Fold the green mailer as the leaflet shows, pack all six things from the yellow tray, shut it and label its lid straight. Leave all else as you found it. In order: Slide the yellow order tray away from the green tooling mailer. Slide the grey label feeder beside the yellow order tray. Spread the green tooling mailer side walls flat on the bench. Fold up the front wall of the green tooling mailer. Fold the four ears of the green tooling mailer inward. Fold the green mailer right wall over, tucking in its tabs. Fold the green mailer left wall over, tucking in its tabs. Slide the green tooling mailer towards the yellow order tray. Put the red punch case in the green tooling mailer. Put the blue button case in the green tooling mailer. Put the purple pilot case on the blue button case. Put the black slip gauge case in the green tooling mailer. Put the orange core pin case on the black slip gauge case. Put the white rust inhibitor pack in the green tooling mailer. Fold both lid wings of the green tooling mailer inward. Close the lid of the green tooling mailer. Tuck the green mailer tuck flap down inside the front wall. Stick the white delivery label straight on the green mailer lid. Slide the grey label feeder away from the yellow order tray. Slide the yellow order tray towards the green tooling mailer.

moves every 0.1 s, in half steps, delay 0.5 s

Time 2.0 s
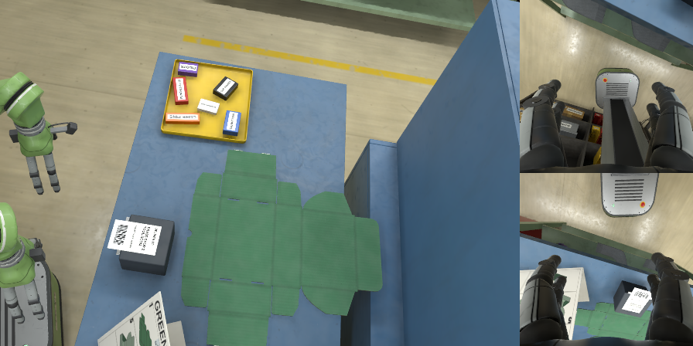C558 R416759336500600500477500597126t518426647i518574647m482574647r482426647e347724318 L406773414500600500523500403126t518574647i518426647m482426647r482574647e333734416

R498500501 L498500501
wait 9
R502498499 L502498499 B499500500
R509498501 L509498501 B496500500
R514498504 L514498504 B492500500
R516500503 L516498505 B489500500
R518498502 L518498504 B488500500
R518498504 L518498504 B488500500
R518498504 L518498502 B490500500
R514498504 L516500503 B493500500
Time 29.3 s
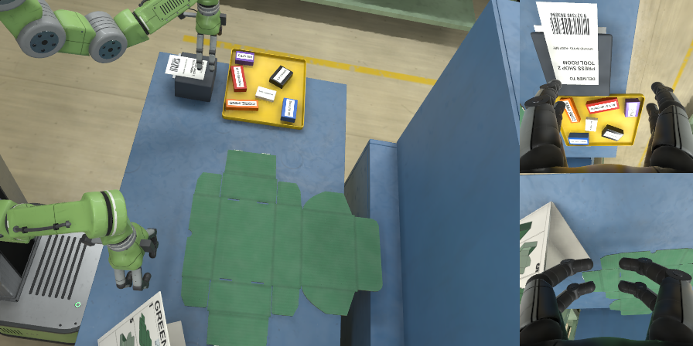C558 R473766351521598498512500599032t518476631i518524631m482524631r482476631e392739363 L501781528507600500511500599126t518573647i518427647m482426647r482574647e435738487

hold
hold
hold
hold
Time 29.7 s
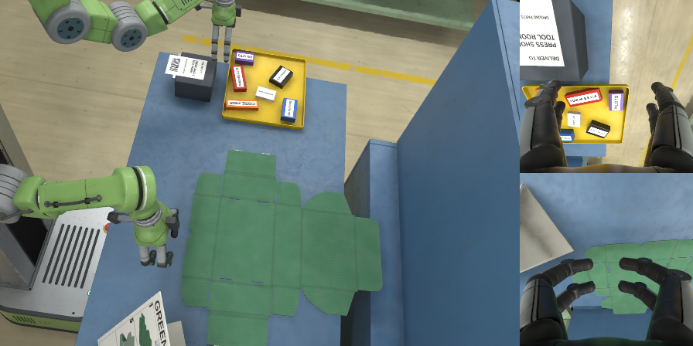C558 R481766360520598497512501599032t518476631i518524631m482524631r482476631e397739370 L509782537507600499511500599126t518573647i518427647m482426647r482574647e440738494

hold
hold
hold
R513504494499502498500t500504500i500496500m500496500r500504500 L505500484499500498500t500497500i500503500m500504500r500496500
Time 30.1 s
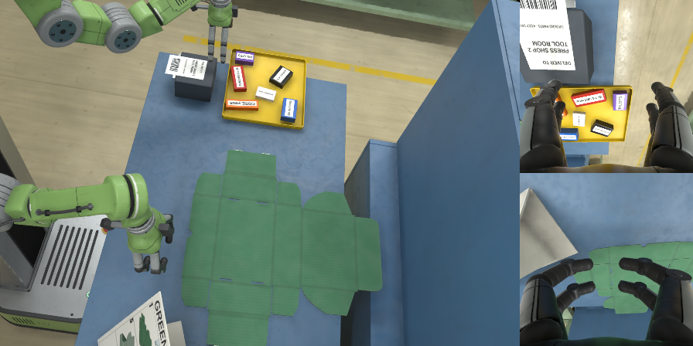C558 R479766357521598498512500599032t518476631i518524631m482524631r482476631e398739370 L507781534507600500511500599126t518573647i518427647m482426647r482574647e441738494

R533510487499502496500t500505500i500495500m500495500r500505500 L517504469499498498500t500491500i500509500m500509500r500491500
R555518475497504492500t500505500i500495500m500495500r500505500 L528506444501498496500t500489499i500511499m500511499r500489499
R571524466499506490500i500495500m500495500r500505500 L536506425499496492500t500491499i500510499m500511499r500490499
R583528457498506488500t500502500i500496500m500496500r500504500 L541506408499496490500t500493499i500510499m500511499r500490499
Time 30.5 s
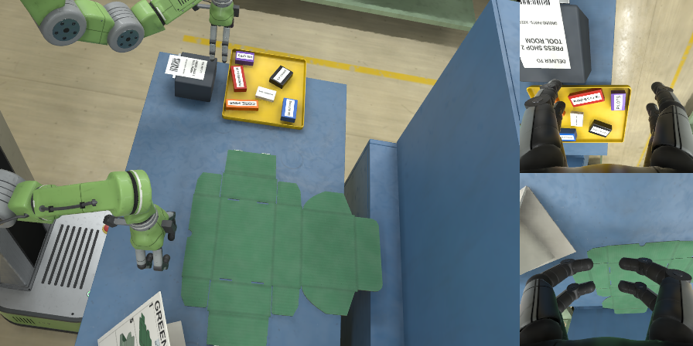C558 R479766358521598498512500599032t518476631i518524631m482524631r482476631e398739370 L508781535507600499511500599126t518573647i518427647m482426647r482574647e441738494

R590530453497506486500t500502500 L543506401499496490500t500494500i500511500m500512500r500488500
R592530452497508484500t500500498i500496498m500496498r500504498 L544508399499496490500t500494500i500512500m500513500r500488500
R590530455497508484500t500507496i500488494m500488494r500512494 L543510401499496490500t500494500i500512499m500513496r500487498
R591530457497508484500t500501499i500498499m500498499r500502499 L545508402499496490500t500493500i500512494m500513492r500488493
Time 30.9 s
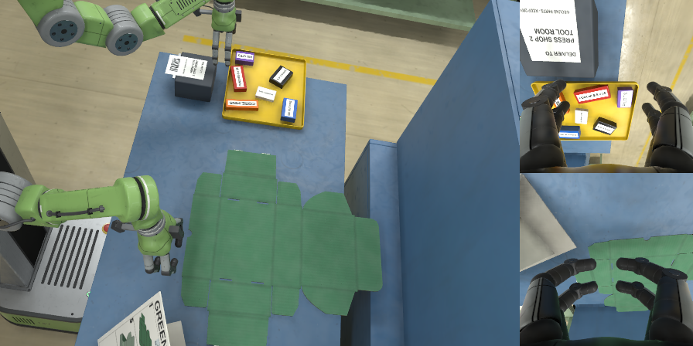C558 R486769356523597496514501599023t518481631i518520631m482520631r482480631e403741369 L511782529509600499510500599113t518565647i518435647m482435647r482565647e441739492

R591528457497508484500t500505498i500493497m500493497r500507497 L545508402499496490500t500492500i500512488m500513485r500487487
R592528454497508484500t500498502i500506503m500506503r500494503 L545508402499496490500t500491499i500513486m500512488r500488487
R592530454495508485500t500498502i500506503m500506503r500494503 L543506403498496488500t500490494i500511490m500511493r500489491
R590530455495508485500 L543508401498496488500t500490491i500511495m500510498r500490496
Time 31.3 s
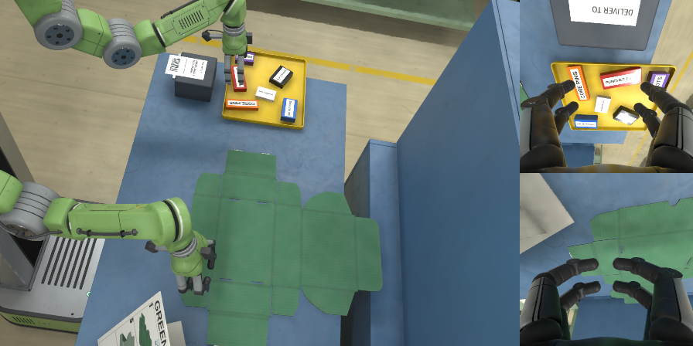C558 R505775347530595494518501598017t518483630i518516630m482516630r482484630e416743366 L521784509515599500507499600091t518556647i518449647m482450646r482551646e442742484

R589528457497508484500 L545508401499496490500t500490488i500509499m500511500r500491499
R576524464497506484500 L545508402499496490500t500489490i500511500m500507500r500489500
R560518471497504486500 L546506404500496487500t500491494i500505500m500505500r500495500
R536512482 L543508403500498487500t500493497i500506500m500504500r500495500
